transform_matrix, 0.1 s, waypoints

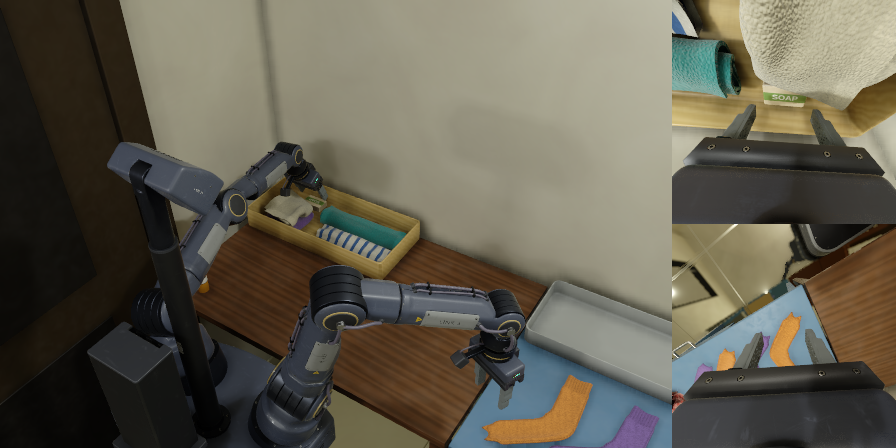R 265 -535 222, 1 0 -100, 42 91 0, 60. L 795 315 66, 45 0 -89, 0 100 0, 80. Base. Camera -607 -828 1376, 62 47 -63, 57 -82 -5
right matrix: -0.906 0.424 0.005 0.265 0.424 0.906 -0.002 -0.535 -0.006 0.000 -1.000 0.222; gripper: 0.060
left matrix: -0.893 0.004 0.449 0.795 0.004 1.000 -0.001 0.315 -0.449 0.001 -0.893 0.066; gripper: 0.080
base: 0.000 0.000 0.000

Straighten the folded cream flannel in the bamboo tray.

right matrix: -0.907 0.421 0.005 0.265 0.421 0.907 -0.003 -0.535 -0.006 -0.001 -1.000 0.221
left matrix: -0.903 0.005 0.429 0.793 0.003 1.000 -0.004 0.315 -0.429 -0.002 -0.903 0.083; gripper: 0.040
